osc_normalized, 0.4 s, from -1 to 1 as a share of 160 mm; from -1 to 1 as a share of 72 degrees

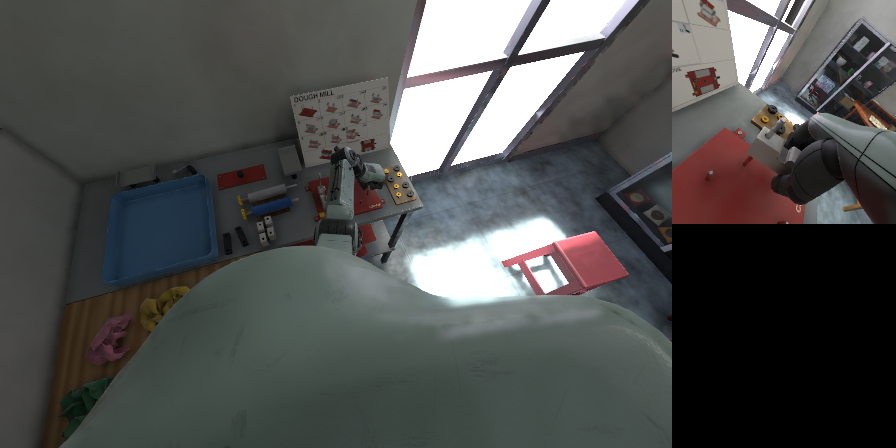R 636 -364 864, 2 -1 -100, -4 -100 0, 12, tips 20 40 149, 30 71 150, 8 71 150, -13 48 79. Base. Camera 89 -22 1751, 43 -15 -89, -34 -94 0

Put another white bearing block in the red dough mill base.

[-0.001, 0.001, -0.028, 0.000, 0.000, 0.000, 0.84, 0.006, 0.005, -0.002, 0.000, 0.000, 0.000, 0.000, 0.000, 0.000, 0.000, 0.000, 0.000, 0.000, 0.000, 0.000]
